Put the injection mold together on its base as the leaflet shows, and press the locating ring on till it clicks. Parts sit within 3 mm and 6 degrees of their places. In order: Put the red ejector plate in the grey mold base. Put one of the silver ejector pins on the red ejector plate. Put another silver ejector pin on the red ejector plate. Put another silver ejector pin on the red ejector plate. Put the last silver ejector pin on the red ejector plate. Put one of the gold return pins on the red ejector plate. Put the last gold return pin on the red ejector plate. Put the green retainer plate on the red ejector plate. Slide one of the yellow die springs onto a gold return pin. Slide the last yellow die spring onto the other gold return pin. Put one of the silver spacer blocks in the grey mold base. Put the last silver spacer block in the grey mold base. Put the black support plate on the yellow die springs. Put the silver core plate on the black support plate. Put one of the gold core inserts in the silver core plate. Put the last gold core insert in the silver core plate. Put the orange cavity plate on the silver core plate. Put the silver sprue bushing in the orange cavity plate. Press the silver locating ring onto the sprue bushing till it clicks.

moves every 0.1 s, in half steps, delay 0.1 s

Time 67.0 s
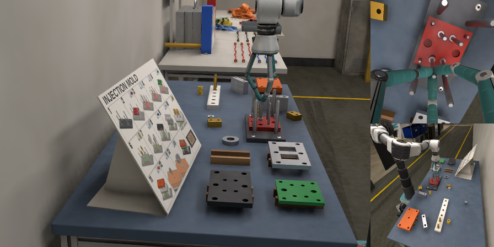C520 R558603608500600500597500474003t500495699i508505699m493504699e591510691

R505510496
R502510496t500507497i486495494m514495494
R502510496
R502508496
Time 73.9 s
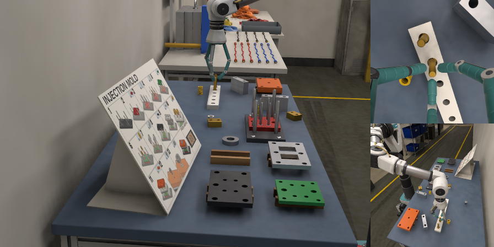C520 R528616727500600500559500419021t500483699i514508699m485508700e614511714

hold
Rt500502500i498499500m503498499
Rt500504500i496498500m505497499
Ri496498500m505498500
Rt500504500i496498500m504498500
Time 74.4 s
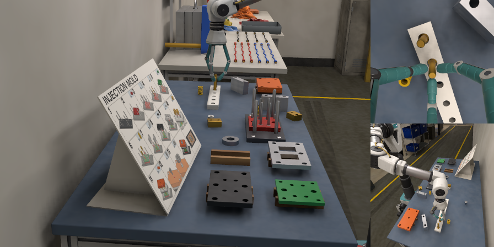C520 R528616727500600500559500419013t500487699i511506699m489506699e614511714

Rt500504500i496498500m504498500
Rt500504500i496497500m504498500
Rt500501500i497498499m503498499
Rt500505498i492495496m508495496
Rt500509496i487493494m513493494
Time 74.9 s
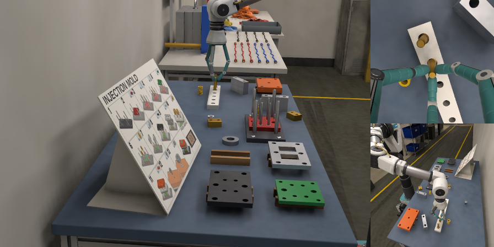C520 R528616727500600500559500419009t500489700i509505700m491505700e614511714

Rm512494495
Ri489494495
Rm511493495
hold
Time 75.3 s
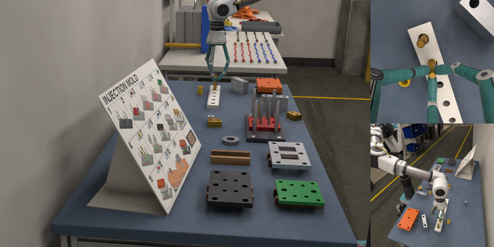C520 R528616727500600500559500419007t500490699i509505699m492505699e614511714

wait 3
R502494496
hold
hold
R504476497
R503456495
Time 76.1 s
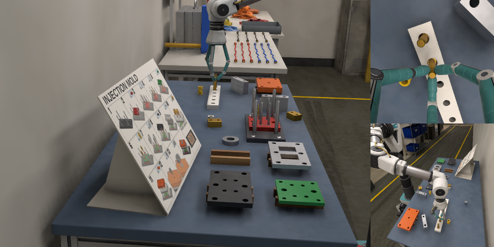C520 R527616727500600500559500420007t500490699i509505699m492505699e614511714

R503430486
R502420470e511466510
R498432438e504470505
R493456404500500500500e491482495
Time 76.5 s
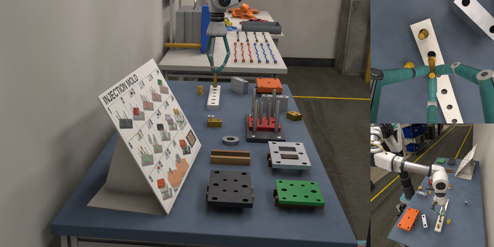C520 R527604723500600500559500419007t500490699i509505699m492505699e617506717

R490476376e478496486
R491486360e472498481
R495488353e473498479
R501488354e469498477
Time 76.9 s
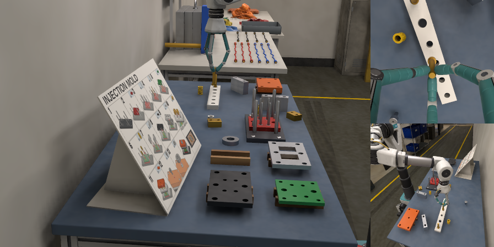C520 R525602702500600501559501419007t500490699i509505699m492505699e613504715

R508490353498502499500e470500475
R513490353e468500475
R521488355
R530488355
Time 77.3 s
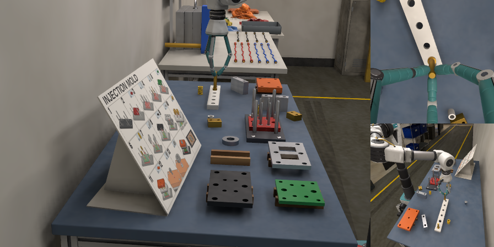C520 R526601677500600500559500419007t500490699i509505699m492505699e608504711

R537488359
R545488361
R554490364e474500476
R560488367
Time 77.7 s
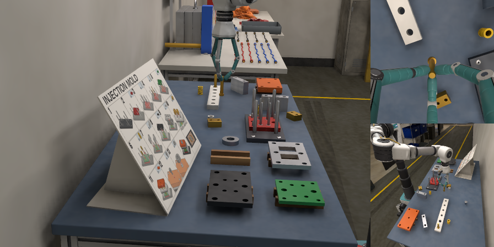C520 R532599654500600500558500419007t500490699i509505699m492505699e604505707

R568488368
R572490373
R573492380498502499500
R569494392e474502471
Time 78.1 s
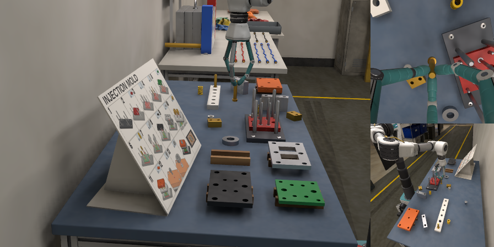C520 R542598632500600500558500419007t500490699i509505699m492505699e599505702

R565504405e475508469
R560518418
R545536440
R531548462
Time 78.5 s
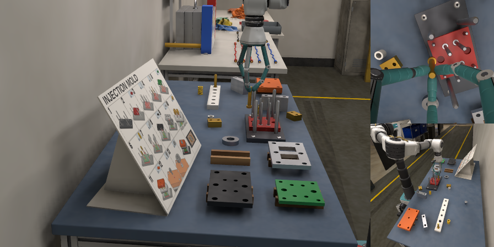C520 R552600617500600500558500418007t500490699i509505699m492505699e594507696

R514538482
hold
R504504497
hold
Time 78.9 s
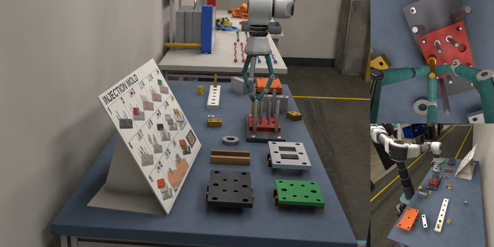C520 R554605615500600499558499418007t500490699i509505699m492505699e594510695

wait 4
R501498498
Ri490492495
R501500498
hold
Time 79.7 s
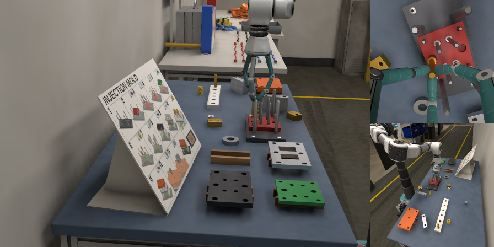C520 R554606616500600499558499418007t500490699i509505699m492505699e594511695

hold
Ri489494496
hold
R504498497502500501500
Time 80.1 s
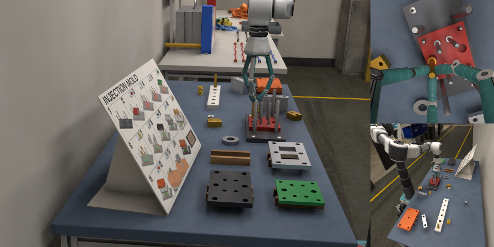C520 R554606616500600499558499418007t500489699i509505699m492505699e594511695

R504502497
R505508496
R504510497
R504510497
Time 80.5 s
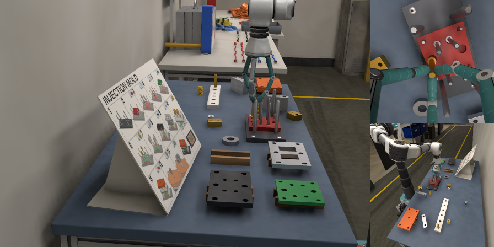C520 R554607615500600500558500418007t500490699i509505699m492505699e594511694

R503510499
R504508497
R502506496
hold
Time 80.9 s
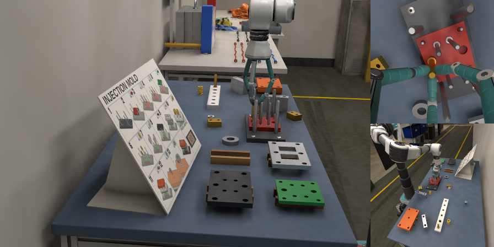C520 R554609615500600500558500418007t500490699i509505699m492505699e594512694

R501502498
R501504498
R503508499
R503508499
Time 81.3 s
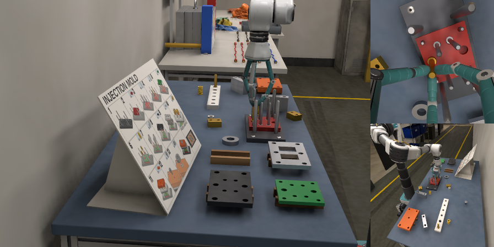C520 R554610615500600500558500418007t500490699i509505699m492505699e594513694

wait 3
Rt500506498i492495497m508495497
Rt500502499i497498499m503498499
Rt500499500i501500500m499500500
Rt500499500i501501500m499501500
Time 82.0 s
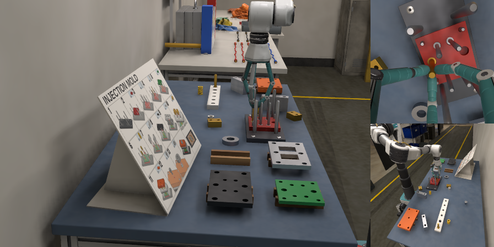C520 R554611615500600500558500418011t500488699i510506699m490505699e594514694

Rt500498500i502501500m499501500
Rt500498500i502501500m498501500
Rt500498500
Ri502501500m497502500
Rt500499500i502501500
hold
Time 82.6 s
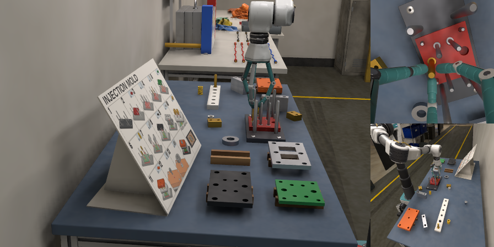C520 R554611615500600500558500418016t500485699i513507699m488507699e594513694

Ri501501500
Rt500499501
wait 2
R501474498
R501450503
R496422521500504500500e513458527
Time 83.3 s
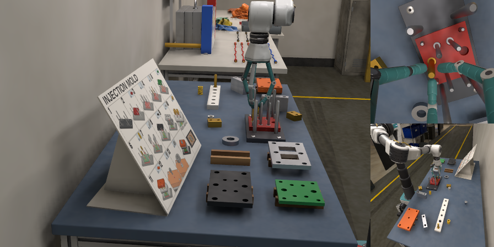C520 R554609615500600500558500418019t500484700i514508700m487508699e594512695

R492414546500510500500e525448542
R486422576500516500500
R480442600500520500500
R476468616501522498500
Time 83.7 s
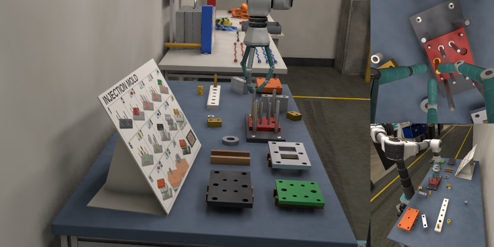C520 R552596624499600500553500415019t500484700i514508700m487508699e600504703

R473488623501524498500
R472504628500526500500
R472512632502528501500e561496552
R472514634502528501500
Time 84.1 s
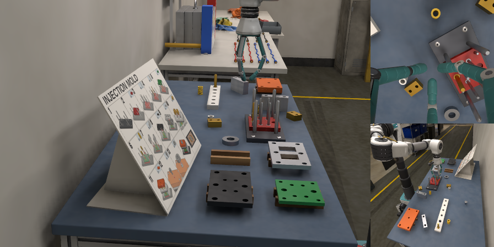C520 R548595645500600499540499408019t500484700i514508700m487508699e610503712

R472514634502526501500
R472516634500526500500
R472516634500526500500
R472516634502528501500e534498522
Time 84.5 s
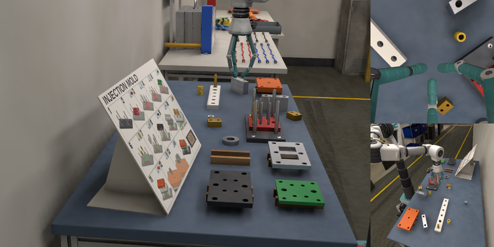C520 R543598668500600499525499403019t500484700i514508700m487508699e619504718

R472516634502528501500
R472516634502528501500
R472514634502526501500
R473514635502526501500
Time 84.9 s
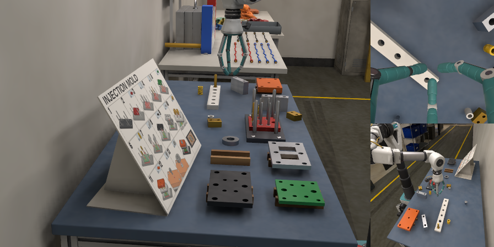C520 R538601691500600499509499400019t500484700i514508700m487508699e623504720

R473514635502526501500
R473516635502528501500e490506493
R472514634502528501500
R471514631502526501500
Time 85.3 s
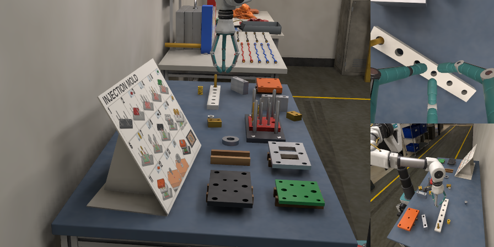C520 R534604715500600499494499400019t500484700i514508700m487508699e622505720

R474514624502524501500
R480512604502522501500
R486508580502518501500
R493502548
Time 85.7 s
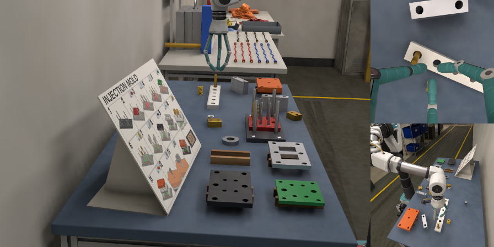C520 R529607735501600499480499402019t500484700i514508700m487508699e616508716

hold
hold
hold
hold
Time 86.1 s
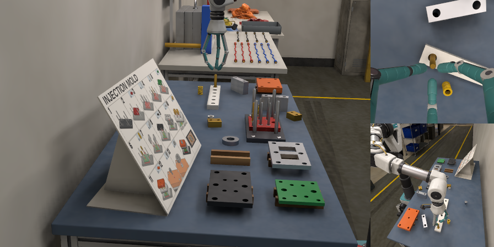C520 R528607740500600499477500403019t500484700i514508700m487508699e615508715

R502496496
R502498496
R503510495
R505522494
R505532494
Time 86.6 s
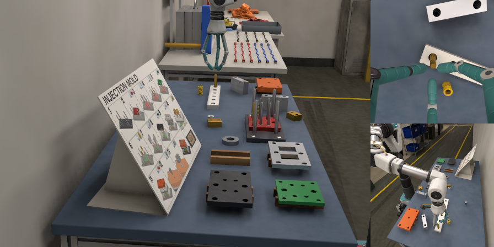C520 R528608740500600500477500403019t500484700i514508700m487508699e614509715

R505534496
R503532495
R504526497e486512484
R504518497
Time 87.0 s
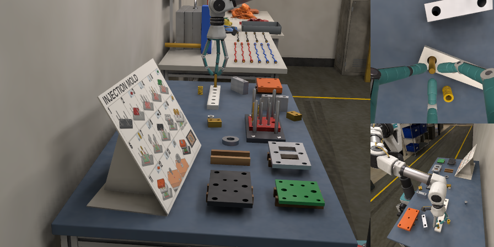C520 R528614739500600500477500403019t500484700i514508700m487508699e613512713

R504506497
R504500497502500501500
hold
R504496497
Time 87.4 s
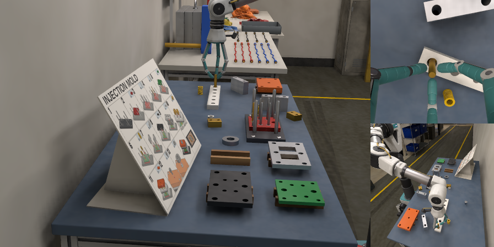C520 R528617740500600500477500403019t500484700i514508700m487508699e612512713

hold
Rt500506500i496498500m504498500
hold
Rt500506500i496498500m504498500
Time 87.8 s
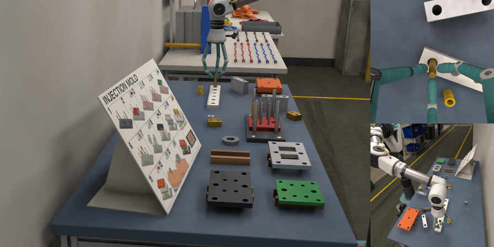C520 R528617740500600500477500403012t500489700i511507700m489506699e613512713

Rt500506500i496497500m504497500
Rt500501500i500499500m504497500
Rt500504498i496497498m503498498
Rt500508496i491495496m508495496
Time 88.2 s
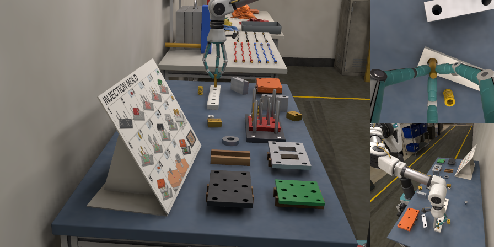C520 R528616740500600500477500403009t500490700i511506700m491505700e613512713

Ri490495496
Rm508495497
hold
hold
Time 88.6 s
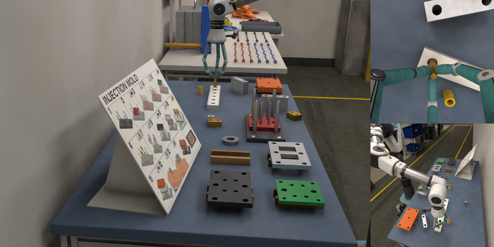C520 R528617740500600500477500403008t500492699i510506699m491506699e613512713

hold
hold
R505492496
hold
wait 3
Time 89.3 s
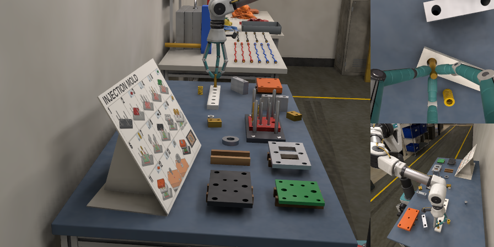C520 R528616739500600500477500403008t500492699i510506699m491506699e613512713

R504478497
R505458496
R508432488t500506498i491494496m509495496
R512418477
R521424446t500507498i489494496m510495496
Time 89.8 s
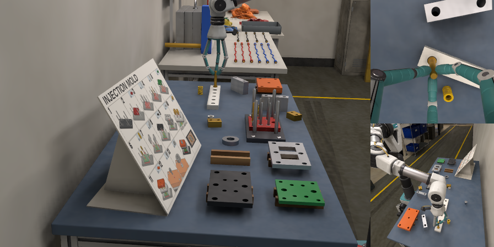C520 R529610739500600500477500403007t500492699i510506699m491506699e616508716

R531440417t500508497i488493495m511494495
R542456389498502499500t500509497i487493495m512494495e548476529
R546464375e539482525
R550466368e535484520
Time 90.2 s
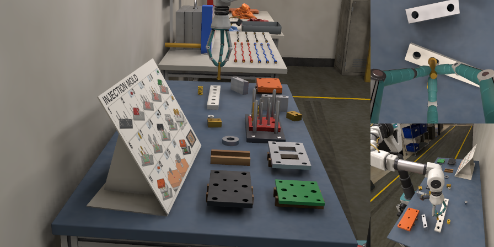C520 R533600725499600501476500403007t500492699i510506699m492506699e625503722

R551468366e528492515
R550468368e521490511
R550470368e512492506
R550470368e505494503
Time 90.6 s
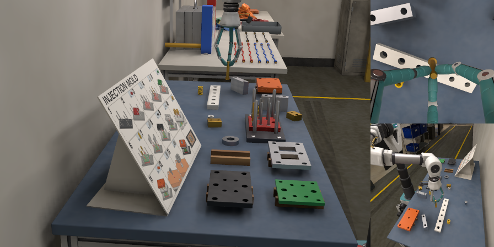C520 R541595703499600500476500403007t500492699i510506699m492506699e629501724

R548468367e498496499
R548466367e489496495
R548468367e480496490
R548468367e473496486
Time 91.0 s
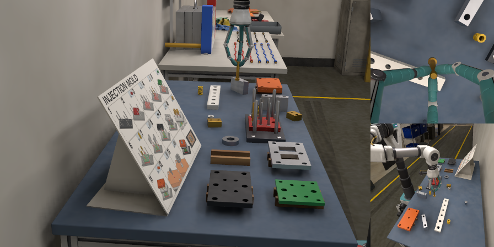C520 R548590681499600500476500403007t500492699i510506699m492506699e628500723

R550468368498502499500e470494484
R550468368e464490482
R550468368
R550468368
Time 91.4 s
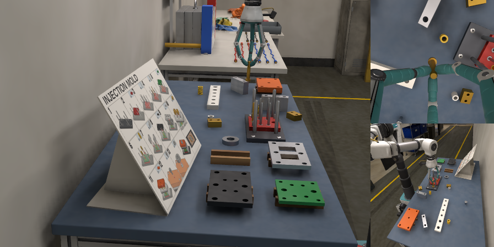C520 R556585659499600500475500403007t500492699i510506699m492506699e621499720

R547468369
R548472372
R545478377
R544494383
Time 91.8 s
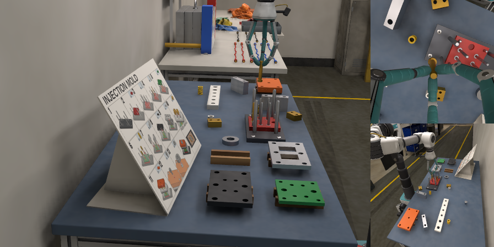C520 R563581637499600500475500403007t500492699i510506699m492506699e610498713

R541514390i486493494m512493495
R534544407
R529572427500502500500e459536457
R520594452
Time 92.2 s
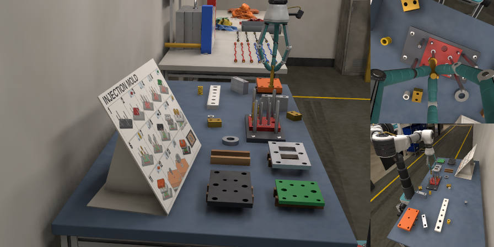C520 R569584619500600500475500403007t500492699i509506699m492505699e600502703

R513602471
R508594484
R506576492
R505548496
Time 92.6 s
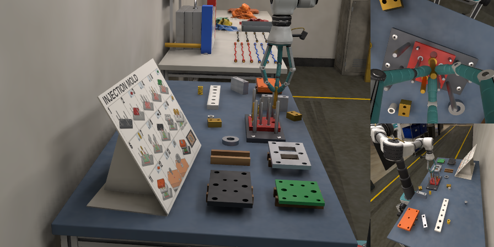C520 R571601614500600500474500403007t500492699i509506699m492505699e597511699

hold
hold
hold
hold
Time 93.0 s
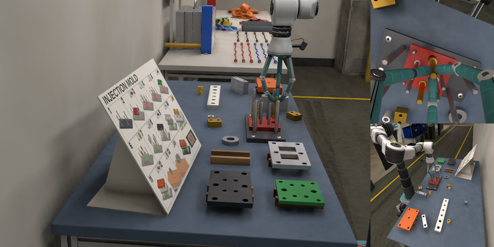C520 R571606614500600500474500403007t500492699i509506699m492505699e598512699

hold
R501498498
R500500500
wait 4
R502502496
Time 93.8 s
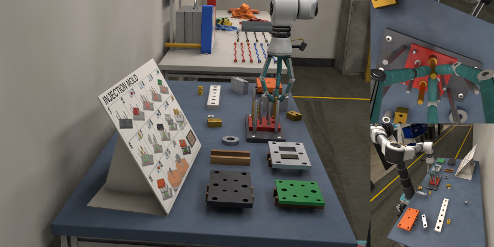C520 R571606614500600500474500403007t500492699i509506699m492505699e598513699

R502506496
R504510497
R504510497
R504510497
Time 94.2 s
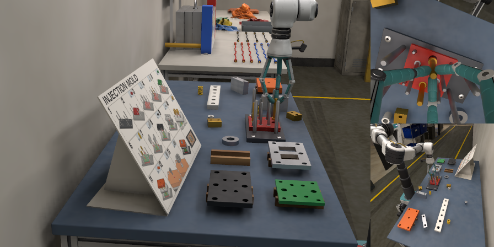C520 R571608614500600500474500403007t500492699i509506699m492505699e598514699

R502510496
R501508498
hold
R503502499
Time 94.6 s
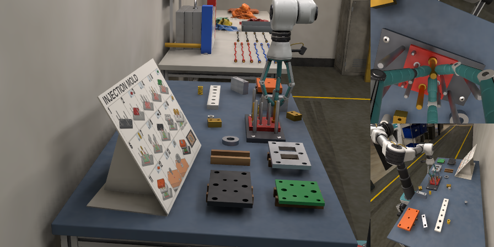C520 R571609614500600500474500403007t500492699i509506699m492505699e598515699

R504504497
R502506496
R502508496
R501506498
